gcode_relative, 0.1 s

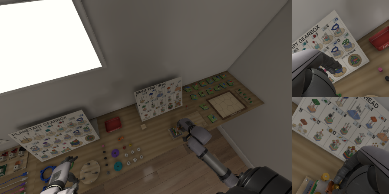R 293 -359 131, -1 1 -100, 98 -21 -1, 7, tips 14 36 124, 22 60 126, 5 57 125, -12 42 56, -28 39 52. L 369 320 220, 0 0 -100, -100 0 0, 96, tips 15 12 123, 26 -105 124, 5 -106 125, -16 -106 122, -40 -102 103. Base. Head -28 58. Camera 221 -32 910, 47 -25 -85, -47 -88 0

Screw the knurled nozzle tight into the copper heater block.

T1 G91 G1 X0.3 Y0.3 Z-0.2 A0.1 B0.1 C-12.8 S0.0
T1 M100 (ring) -0.2 1.3 -1.2
